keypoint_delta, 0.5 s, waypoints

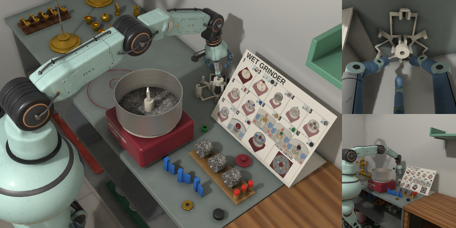R 189 1242 1421, 21 97 9, 6 -11 99, 46, tips 0 -31 146, 27 15 147, -27 16 147. Base. Camera 1365, 0 73 69, 100 0 0

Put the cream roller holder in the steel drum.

R502516509502500498507498506t500499500i500500500m500500500 B500500500
